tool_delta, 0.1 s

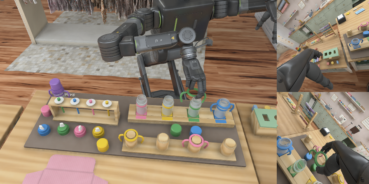R 229 633 631, -1 99 -15, 30 -14 -94, 53, tips 15 13 124, 24 80 126, 6 80 125, -10 43 56, -22 42 51. L 570 504 862, 0 100 0, -30 0 95, 96, tips 15 12 123, 21 -106 124, 4 -106 125, -13 -107 122, -28 -104 102. Base. Camera 855, 0 71 70, 100 1 0

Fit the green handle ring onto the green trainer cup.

R536476529497498499485t501524496i499490499m500488497r500500500l500500500 L499500500500500500500 B500500500
